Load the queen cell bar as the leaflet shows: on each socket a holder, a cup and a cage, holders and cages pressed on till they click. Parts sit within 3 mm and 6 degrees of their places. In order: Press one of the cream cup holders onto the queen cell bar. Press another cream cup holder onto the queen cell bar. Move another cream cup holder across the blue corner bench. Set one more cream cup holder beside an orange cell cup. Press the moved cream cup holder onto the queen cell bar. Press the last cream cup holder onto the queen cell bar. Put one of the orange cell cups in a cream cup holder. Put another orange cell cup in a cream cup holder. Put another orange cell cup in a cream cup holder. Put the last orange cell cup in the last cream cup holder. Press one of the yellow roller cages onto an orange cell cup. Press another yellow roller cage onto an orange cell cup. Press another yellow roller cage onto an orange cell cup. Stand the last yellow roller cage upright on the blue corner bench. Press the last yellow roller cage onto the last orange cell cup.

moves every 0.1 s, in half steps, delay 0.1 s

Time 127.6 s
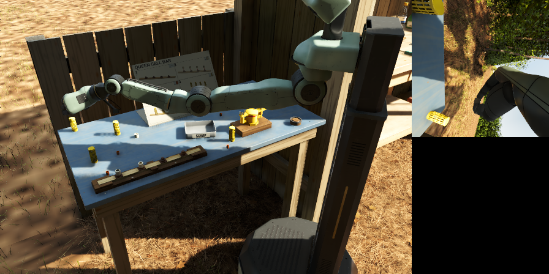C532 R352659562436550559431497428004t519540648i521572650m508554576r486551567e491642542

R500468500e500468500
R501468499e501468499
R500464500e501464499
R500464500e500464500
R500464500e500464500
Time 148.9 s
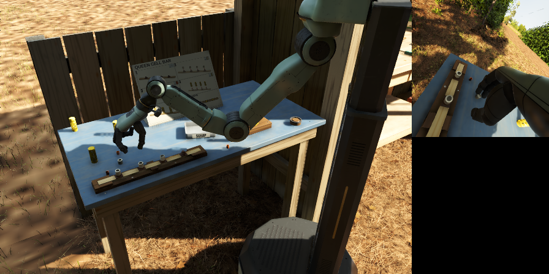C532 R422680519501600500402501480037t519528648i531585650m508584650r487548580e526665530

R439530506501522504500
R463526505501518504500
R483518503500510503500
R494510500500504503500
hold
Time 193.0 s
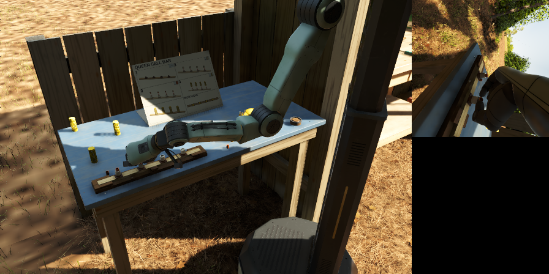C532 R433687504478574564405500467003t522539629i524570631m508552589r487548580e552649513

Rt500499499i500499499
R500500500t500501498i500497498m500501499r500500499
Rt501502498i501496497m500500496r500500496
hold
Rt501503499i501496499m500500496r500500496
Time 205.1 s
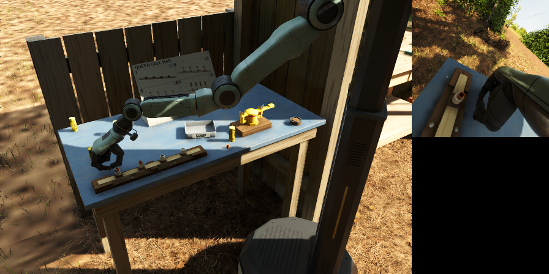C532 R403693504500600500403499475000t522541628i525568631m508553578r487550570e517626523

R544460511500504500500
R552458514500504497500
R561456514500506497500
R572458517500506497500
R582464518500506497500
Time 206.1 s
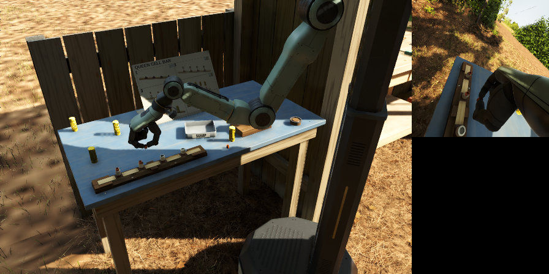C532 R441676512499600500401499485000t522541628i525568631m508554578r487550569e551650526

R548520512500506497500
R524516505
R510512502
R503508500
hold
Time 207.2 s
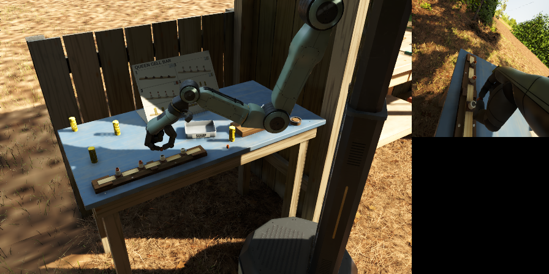C532 R453682515500600500401500489000t522541628i525568631m508554578r487550569e563654527

R503524500
R500518500
R500512500
R500508500
R500506500
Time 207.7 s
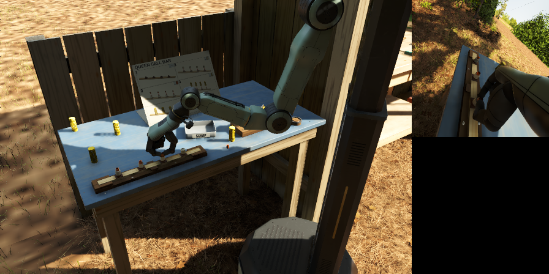C532 R453688515500600500401500489000t522541628i525568631m508554578r487550569e565655528

hold
hold
R500502500i500497499
Rt500501500i500499500
Rt500499500i500501500
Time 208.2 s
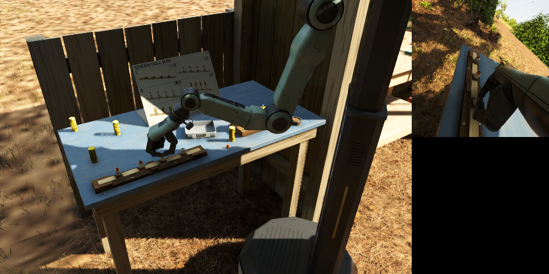C532 R453689515500600500401500489000t522541628i525567630m508554578r487550569e565655528

hold
Rt500499500i500501500
Ri499502500
Rt500497499i499504500
Rt500495500i499509500m500500502r500499503
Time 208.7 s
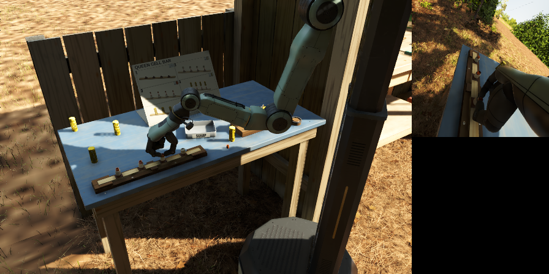C532 R453689515500600500401500489002t522539629i525568630m508554578r487550569e565655528

Ri499509501m500499506r500499506
Rt500499501i499505501m500499509r500499507
Rt500502500i500500501m500499508r500499507
Ri500498500m500500505
Rr500500503
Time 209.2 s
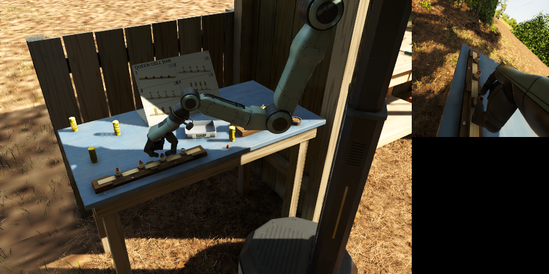C532 R453689515500600500401500489010t522536629i523577631m508552586r487549576e565655528

Rm500500502
Rr500500501
R501496501t501497500i500502500
R513478504t500496500i499503500
R528460512
R555456525500490500500i500502500
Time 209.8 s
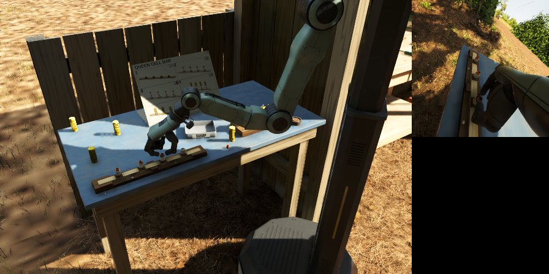C532 R455685516500600500401500489011t522534628i523578631m508552590r487548580e567655528

R577464537501480499500
R588478542500474497500
R591488543500474497500
R591496543499474499500
R591500543500472497500
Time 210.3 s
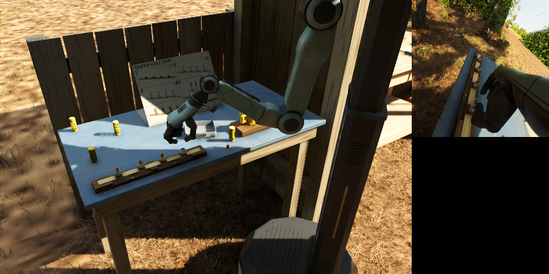C532 R474678525499600500404499472013t522534628i523579631m508552590r487548580e580658530

R594502543500472497500
R594506543500474497500
R593510544500474497500
R588510542500474497500
R572508534501476499500
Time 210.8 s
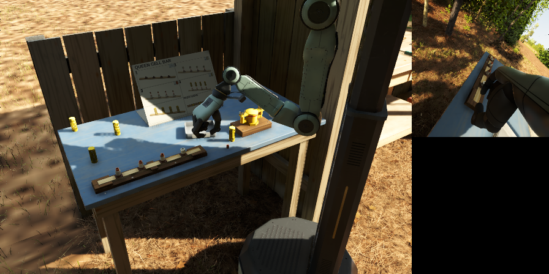C532 R500679537499600500414499449013t522534628i523579631m508552590r487548580e596658527

R553508524501478499500
R528504512501486496500
R507502504
hold
hold
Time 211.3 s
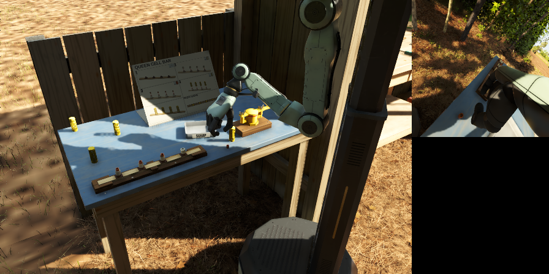C532 R512680542499600500423500436013t522534628i523579631m508552590r487548580e599658524

hold
R503510500e500510500
R501528501e500528500
R500540500e500540500
R499540499e500542500
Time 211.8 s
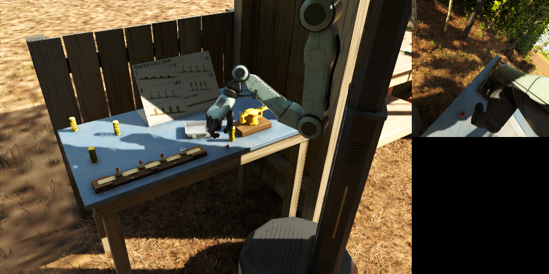C532 R512683542500600500423500436013t522534628i523579631m508552590r487548580e599661524

R500532500e499536501
R500518500e499520501
hold
hold
hold
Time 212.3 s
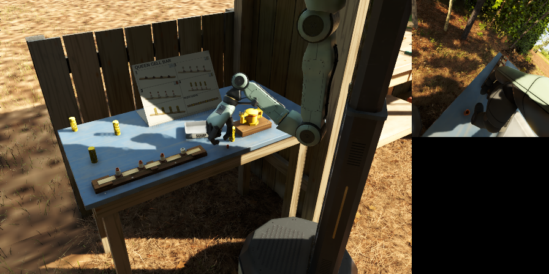C532 R512690542500600500423500436013t522534628i523579631m508552590r487548580e599668524

hold
R515498507499496501500
R529498513499492501500
R531500515500492500500
R524502510500494500500
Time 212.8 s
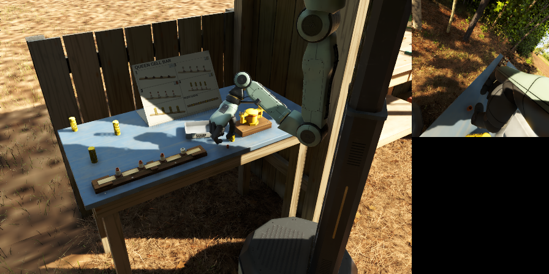C532 R517690544499600500426499433013t522534628i523579631m508552590r487548580e600668522

R513502507499496499500
R504502504500498497500
R500502503
hold
hold
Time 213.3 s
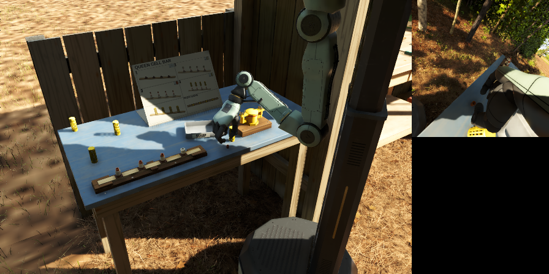C532 R519691545500600500427500431013t522534628i523579631m508552590r487548580e600668522

Rt500501500i500498500
R500506500i500498499
R500510500t500503499i500496498m500500497r500500497
R500512500t500502500i500498500m500501500r499500500
R500512500i500499500m500500499r500500499
R500512500t500500501i500500501m500500502r500500502
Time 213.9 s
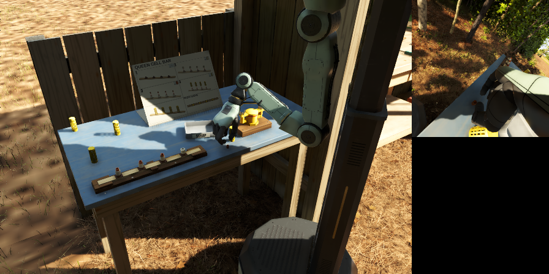C532 R518693545500600500427500431009t522536628i524576630m508553588r486548578e600667522

R500510500i500499500m500500501r500500501
R500510500i500500501r500500501
R500512500
R500512500i500501500
R501510499
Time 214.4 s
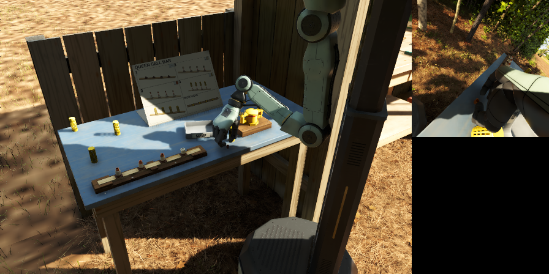C532 R518696545500600500427500431010t522536629i524576631m508553590r486548580e601667521

R501510499
R500512500
R499512501
R500510500
R500508500
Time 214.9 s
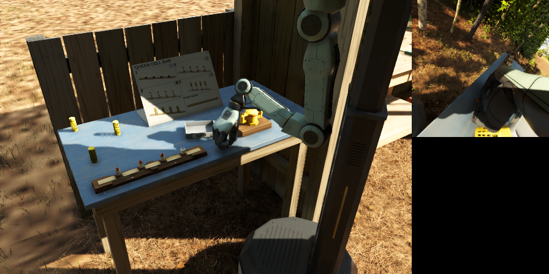C532 R518699545500600500427500431010t522536629i524577630m508553590r486548580e602667520

hold
hold
R500500500t500501500i500499500
Rt500504500i500496500
Rt500505500i500495500
Ri500495500
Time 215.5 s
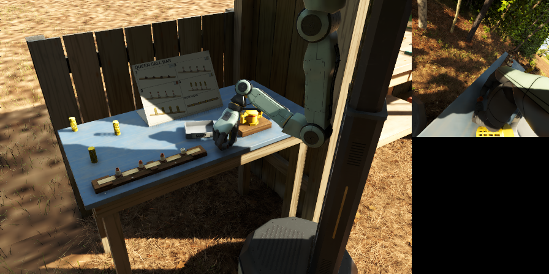C532 R519700545500600500427500431007t522538629i524575631m508553590r486548580e602667520

Ri500495500
Ri500495500
Rt500502500i501495500
Rt500499500i500499500
Rt500501499i500498499m500500499r500500499
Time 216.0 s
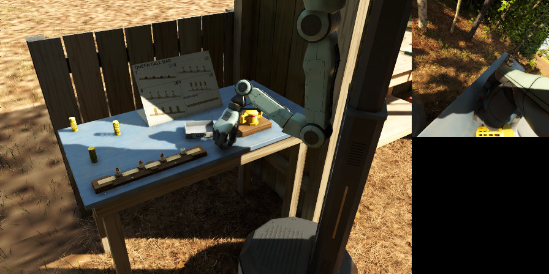C532 R519700545500600500427500431001t522541629i524568631m508553590r486548580e602667520

Rt501503498i501497498m500499496r500500496
hold
Rt501504498i501496498m500500496r500500496
Rm500500496r500500497
Rm500500496r500500497
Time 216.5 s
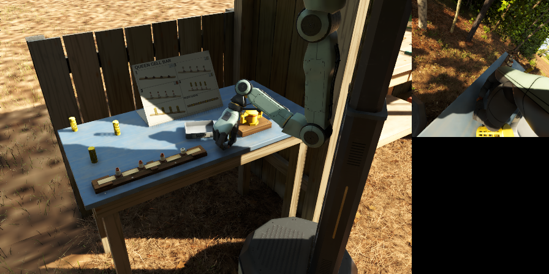C532 R519700545500600500427500431000t522541628i525568630m508552584r486548575e602667520

Rm500500496r500501497
R500498500m500500496r500501497
R487484496500502500500
R472468488500506500500m500501498r500501498
R449460479500518500500
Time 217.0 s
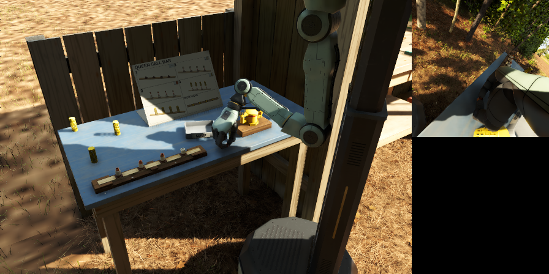C532 R517697544500600500426500432000t522541628i525568630m508552579r486549571e602667521

R431458472500530500500
R421460468500536500500
R417464466500538503500
R414466466500536503500
R416468465500536503500
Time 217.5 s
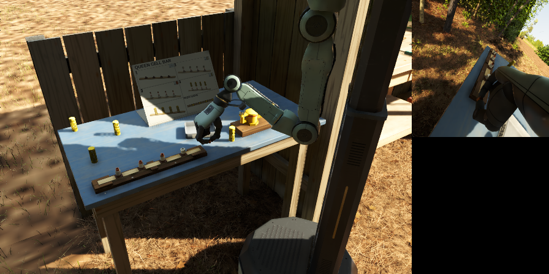C532 R497687536501600500410501457000t522541628i525568630m508553578r486550570e595668527

R414470463500538503500
R414474466500538503500
R430482471499534501500
R449490479500528503500
R470498490500520503500
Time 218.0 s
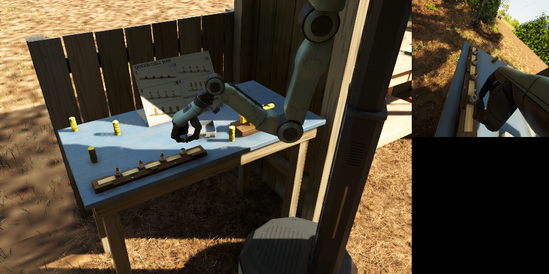C532 R475680527501600500401501489000t522541628i525568630m508553578r486550570e579667530

R487502496500510503500
R496504499499504501500
R499502499500502500500
hold
R500500500
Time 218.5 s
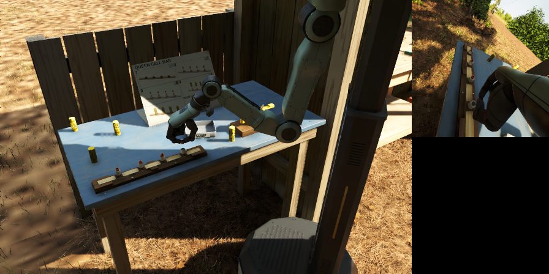C532 R472681526500600500400500497000t522541628i525568630m508553578r486550570e576667529

hold
hold
R501514501
R503528500
R503530500
R501524499
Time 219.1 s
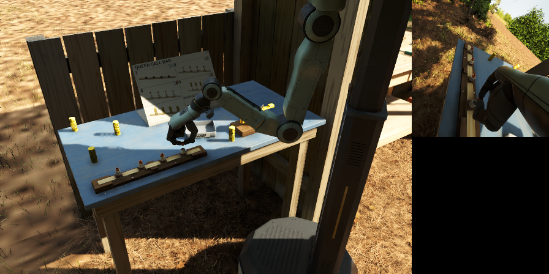C532 R472684526500600500400500497000t522541628i525568630m508553578r486550570e578667529

R500518500
R500512500
R500508500
R500506500
hold
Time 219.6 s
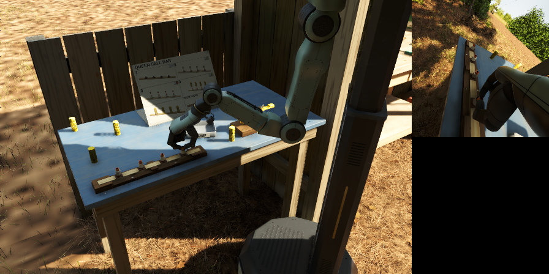C532 R472688526500600500400500497000t522541628i525568630m508553578r486550570e580668529

hold
R500504500t500502500i500497499
Rt500501500i500499500
Rt500499500i500501500
hold
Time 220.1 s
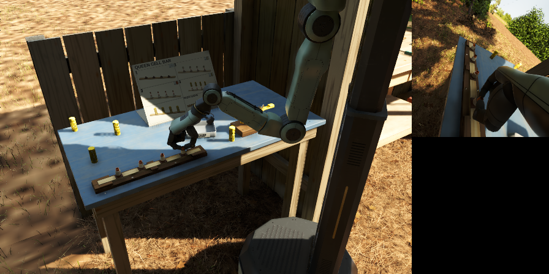C532 R472688526500600500400500497000t522541628i525568630m508553578r486550570e580668529

Rt500499500i500501500
Rt500499500i500501500
Rt500497500i499503500
Rt500495501i499505500
Rt500496500i499505500
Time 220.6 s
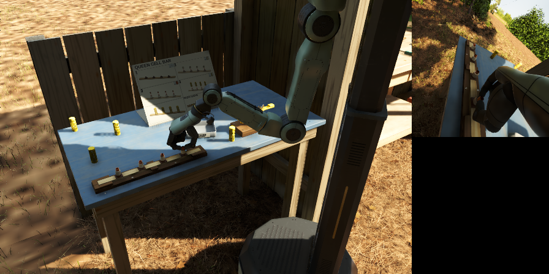C532 R473689526500600500400500497003t522539628i525570630m508553578r486550570e581668529

Rt500499500i500504501
Rt500501500i500503500m500499504r500499503
Ri500501500m500500507r500499506
Rm500500507r500499507
Rm500500506r500499506
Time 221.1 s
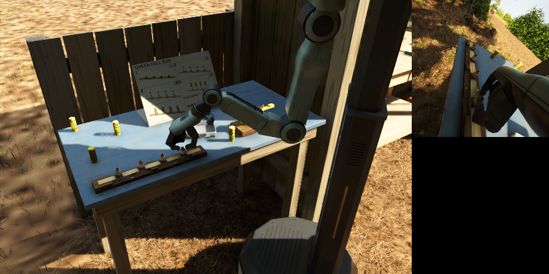C532 R473689526500600500400500497008t522537628i524576630m508552582r486549573e581668529

Rm500500504r500499504
R500500500499498501500t500498500i499502500m500500503
R499498501493490498500t500497500i499504500
R499498501489482497500r500500501
R497498503489480497500
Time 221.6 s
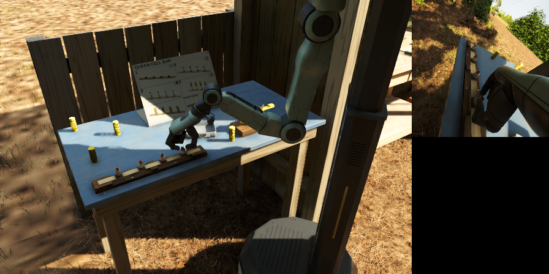C532 R473689526500600498400500494010t522536628i523577630m508553589r487548579e580668529

R497498503489482497500m500500501
R497498500490482496500
R497498500492482497500
R497498500492484497500
R499500501490484496500
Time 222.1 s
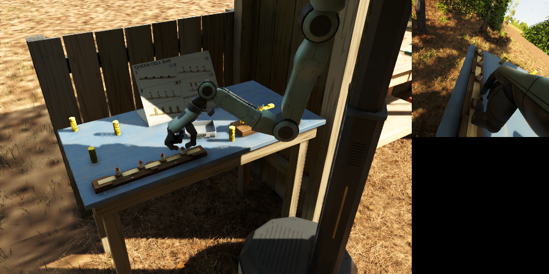C532 R472688526504599489403501475013t522534628i523579630m508553590r486548580e575667532

R497500503490484496500
R496498501492484494500
R497498500492484494500
R499500501492484494500
R500500500492484494500
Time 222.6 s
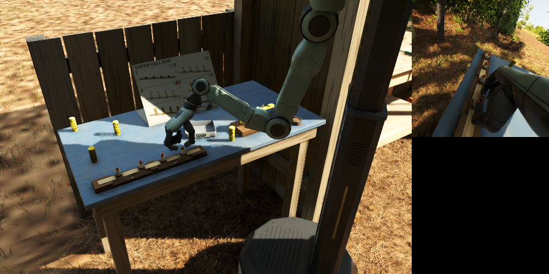C532 R471688526511598481408503460013t522534628i523580630m508553590r486548580e568665534

R497500500492484494500
R497502500492484494500
R500502500492484494500
R500500500493484493500
R500500500493482493500
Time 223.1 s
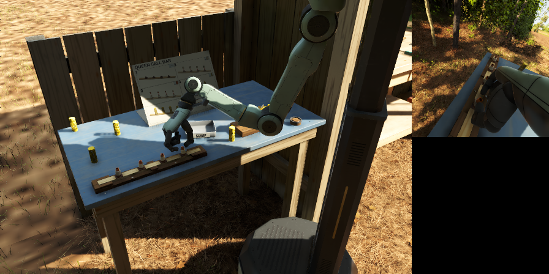C532 R472688526520595476416504446013t522534628i523580630m508553590r486548580e561663537

R499502499493482493500
R497502500493484493500
hold
R500500500499498499500
hold
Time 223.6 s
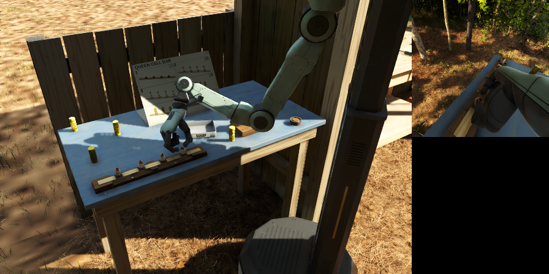C532 R472688526529592474425505434013t522534628i523580630m508553590r486548580e554661540

hold
hold
R503500500t500501500i500499500
hold
Rt501503499i501497499m500500497r500501498
Rt500502500i500498500m499500500r500501500
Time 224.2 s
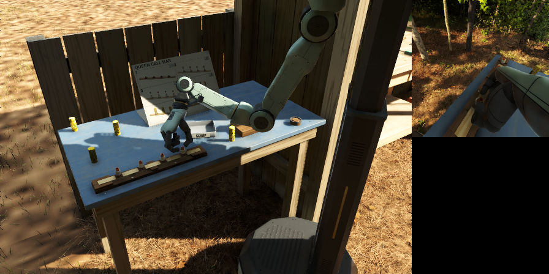C532 R472688526529592474425505434012t522535628i523579630m508553590r486548580e554661540

Rt500503501i500496501
Ri500496501m500500502r500500501
Rt500502500i501495500
Rt500502500i501494500r500499500
Rt500502500i501495500
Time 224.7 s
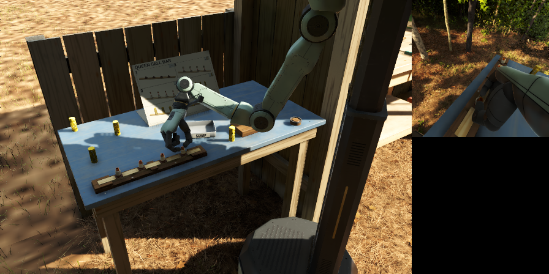C532 R472688526529592474425505434006t522538629i524574631m508552590r486549580e554661540

Rt500502500i500495500
Rt500503500i500495500
Rt500504500i500495500
Rt500501499i500498499m500500499
Rt501503498i501497497m500499496r500500497
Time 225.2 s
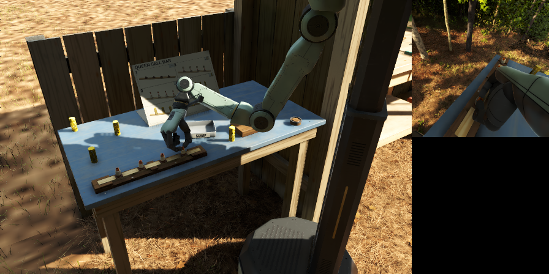C532 R472688526529592474425505434000t522540629i524568632m508552590r486548580e554661540

Rr500500496
Rt501505498i501496498m500500496
Rm500500496r500500496
Rm500500496
Rm500500496r500500497
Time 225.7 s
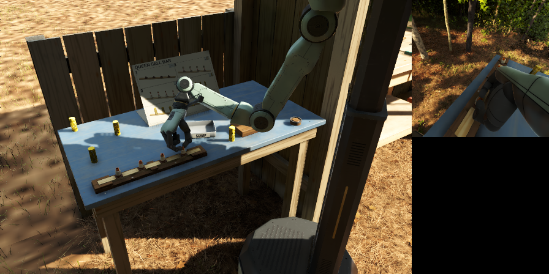C532 R472688526529592474425505434000t522541628i525567631m508552585r487548575e554661540

Rm500500496r500501497
hold
R500496500m500501497r500501498
R500492500501500501500r500501498
R501490499508500509500
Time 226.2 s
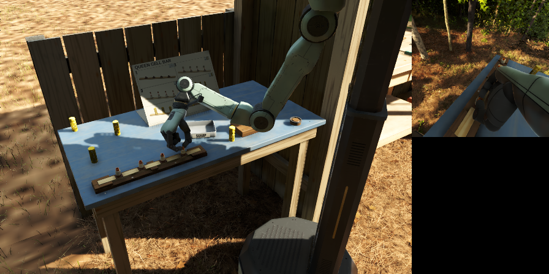C532 R472688526529592474425505434000t522541628i525567631m508552579r486549571e554661540

R503490497515500516500
R503494497518500522500
R501498499519500523500
R503500497519500523500
R503498497519500523500
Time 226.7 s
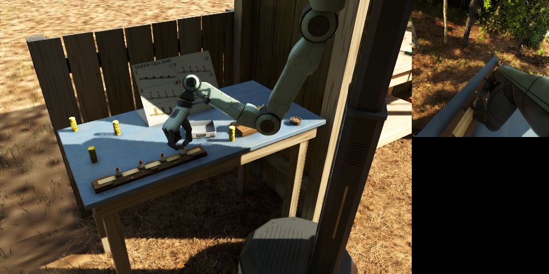C532 R472686526515598487424503435000t522541628i525567631m508553578r486550569e560663537

R501498499517500517500
R501500499511500511500
R500500500506500509500
hold
R500500500500498500500
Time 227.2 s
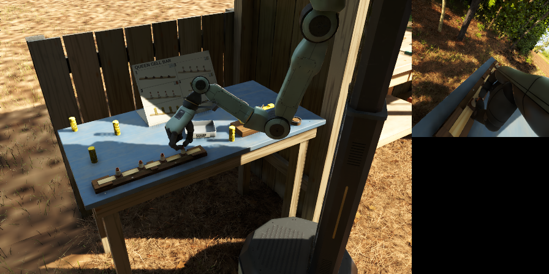C532 R472686526500600500424500435000t522541628i525567631m508553578r486550569e568665534

hold
hold
R500500500496500493500
R500502500493500487500
hold
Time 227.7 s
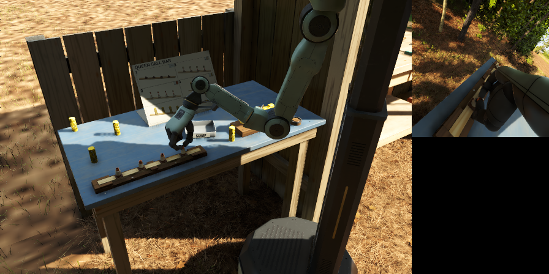C532 R472686526502600499424501435000t522541628i525567631m508553578r486550569e567665534

R500502500499502496500
hold
R500500500499500499500
hold
hold
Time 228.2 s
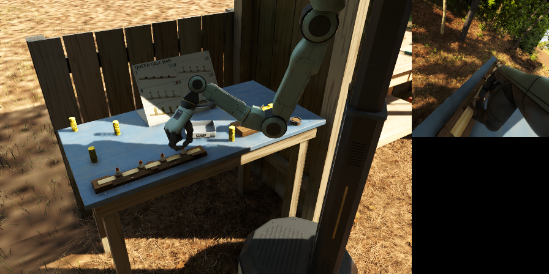C532 R472687526507600496424503435000t522541628i525567631m508553578r486550569e564665535

R500502500
hold
R501506499
R500508500
R500508500
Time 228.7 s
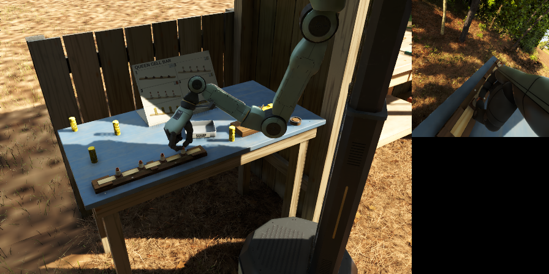C532 R472687526507600496424503435000t522541628i525567631m508553578r486550569e565665535

R500506500
hold
hold
Rt500502499i500498499
Rt500499500i500499500
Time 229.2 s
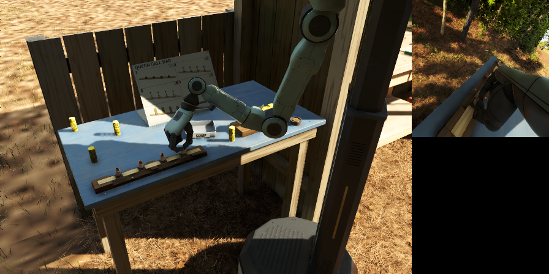C532 R472689526507600496424503435000t522541628i525567631m508553578r486550569e565665535

Ri500501500
hold
Rt500499500i500502500
Ri500502500
Rt500495500i499506500m500500501r500500501
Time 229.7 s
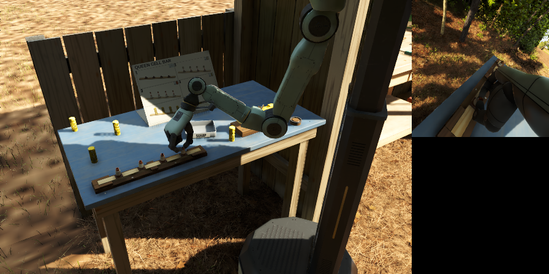C532 R472689526507600496424503435003t522539628i525569630m508553578r486550569e565665535

Rt501494500i499509500m500499506r500499505
Rt500496500i498509500m500500507r500499507
Rt500500501i499503500m500500507r500499507
Rt500503500i500499500m500500506r500499505
Rr500500503
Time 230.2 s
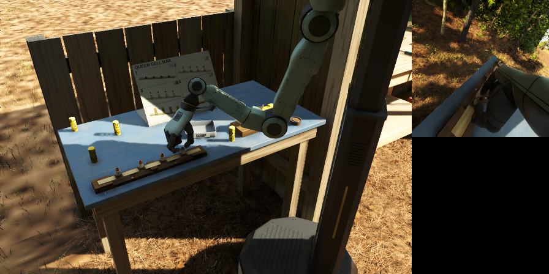C532 R472689526507600496424503435011t522535629i523578630m508553586r487549577e565665534

Rr500500502
Rm500500501
hold
R500486500
R500464500
R500446500m500500501
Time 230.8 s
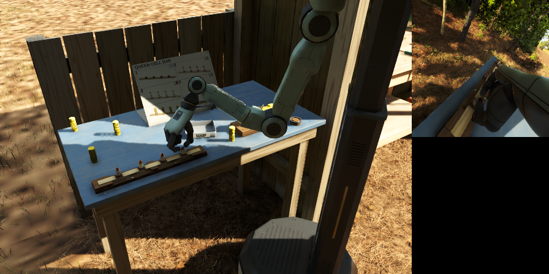C532 R472687526507600496424502435007t523537628i524576630m508552589r487549579e565665535

R500436500
R500450500
R500476500
hold
hold
